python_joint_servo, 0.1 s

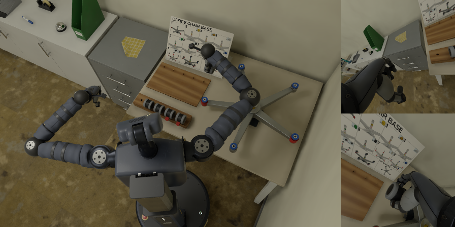R joints 98 51 -86 88 -108 92 -111, 601 -323 991, -19 13 -97, 80 -56 -23, 46, tips 15 17 124, 24 78 125, 6 79 126, -10 42 56, -22 42 51. L joints 109 80 -96 129 74 -73 49, 460 309 992, 0 0 -100, -100 4 0, 28, tips 16 -17 107, 16 -77 107, 6 -43 74, -10 -40 66, -21 -39 60. Torso joints 618. Base. Camera -367 -190 2300, 47 7 -88, -5 -99 -11
right.servo_j([1.702, 0.896, -1.499, 1.530, -1.886, 1.606, -1.932])
right.gripper.move(0.046)
right.move_thumb(0.015, 0.017, 0.124)
right.move_index(0.024, 0.078, 0.125)
right.move_middle(0.006, 0.079, 0.126)
right.move_ring(-0.010, 0.042, 0.056)
right.move_little(-0.022, 0.042, 0.051)
left.servo_j([1.907, 1.403, -1.679, 2.247, 1.284, -1.269, 0.852])
left.gripper.move(0.028)
left.move_thumb(0.016, -0.017, 0.107)
left.move_index(0.016, -0.077, 0.107)
left.move_middle(0.006, -0.043, 0.074)
left.move_ring(-0.010, -0.040, 0.066)
left.move_little(-0.021, -0.039, 0.060)
torso.move(0.618)
base.move(0.000, 0.000, 0.000)

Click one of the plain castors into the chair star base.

right.servo_j([1.705, 0.952, -1.491, 1.406, -1.888, 1.567, -2.101])
right.gripper.move(0.031)
right.move_thumb(0.020, 0.064, 0.105)
right.move_index(0.021, 0.052, 0.118)
right.move_middle(0.005, 0.052, 0.116)
right.move_ring(-0.010, 0.043, 0.056)
right.move_little(-0.021, 0.041, 0.052)
left.move_thumb(0.015, -0.016, 0.107)
left.move_index(0.016, -0.077, 0.108)
